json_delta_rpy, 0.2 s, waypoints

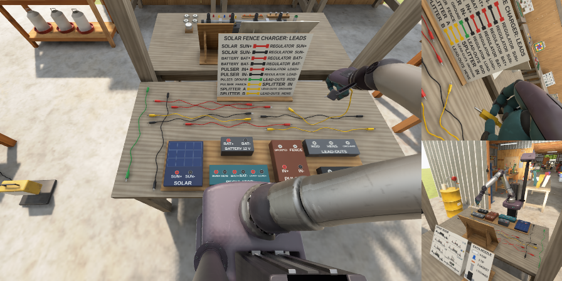R 479 -321 1137, 9 -39 -92, 96 27 -2, 0, tips 19 35 106, 19 56 107, 6 45 63, -10 43 56, -22 41 51. Base. Head 0 62. Camera 6 152 1643, 47 0 -88, 0 -100 0

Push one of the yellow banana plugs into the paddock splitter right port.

{"arm": {"position": {"x": -30.9, "y": -46.3, "z": -53.5}, "rotation": {"roll": -13.6, "pitch": -3.5, "yaw": 3.7}, "thumb": {"thumb_x": 1.2, "thumb_y": 20.5, "thumb_z": -10.3}, "index": {"index_x": 5.8, "index_y": -21.7, "index_z": -23.2}, "middle": {"middle_x": 0.0, "middle_y": -0.5, "middle_z": 0.4}, "ring": {"ring_x": 0.3, "ring_y": -0.7, "ring_z": 0.1}, "little": {"little_x": 0.4, "little_y": 0.0, "little_z": -0.1}}, "base": {"forward": -0.1, "left": 0.5, "turn_left": 0.0}}
